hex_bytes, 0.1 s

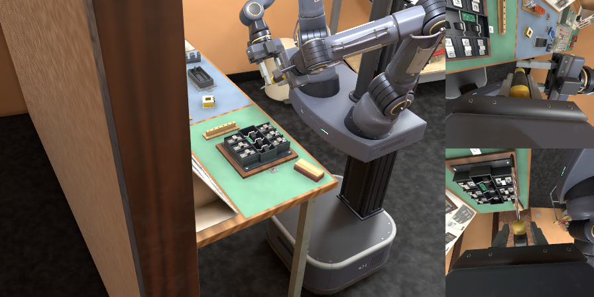R 164 837 1340, 34 71 -62, 88 0 48, 45. L 174 819 1321, -33 71 62, -34 -71 62, 29. Base. Camera 1915, 0 64 77, 100 0 0

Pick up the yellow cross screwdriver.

7FF7F77D5800800800963800800800800800800FF5800800800
